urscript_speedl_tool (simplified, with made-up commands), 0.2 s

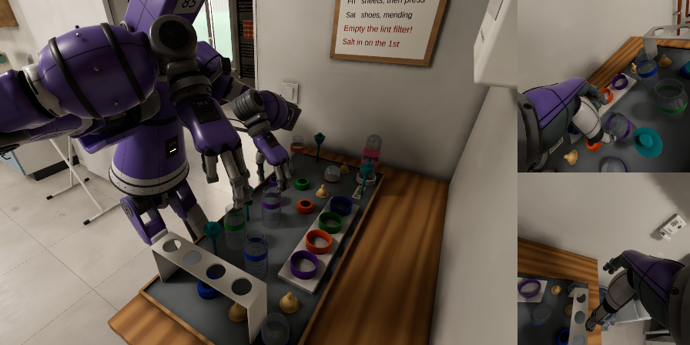R -61 253 378, 0 100 0, 53 0 -85, 96, tips 15 -12 123, 24 105 124, 6 106 125, -10 40 66. L 25 435 642, 0 100 0, -67 0 74, 60, tips 15 -9 124, 24 -84 126, 7 -84 125, -10 -40 66. Base. Camera 1477, -1 53 85, 100 2 0

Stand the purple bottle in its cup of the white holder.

right: speedl(in_tool([0.000, 0.000, 0.000, 0.00, 0.00, 0.00]), a=5)
right: rq_move(0)
right: set_thumb([0.000, 0.000, 0.000])
right: set_index([0.000, 0.000, 0.000])
right: set_middle([0.000, 0.000, 0.000])
right: set_ring([0.000, 0.000, 0.000])
left: speedl(in_tool([0.002, 0.001, 0.036, 0.00, 0.00, 0.00]), a=5)
left: rq_move(95)
left: set_thumb([0.000, 0.000, 0.000])
left: set_index([0.000, 0.000, 0.000])
left: set_middle([0.000, 0.000, 0.000])
left: set_ring([0.000, 0.000, 0.000])
set_base([0.000, 0.000, 0.00])
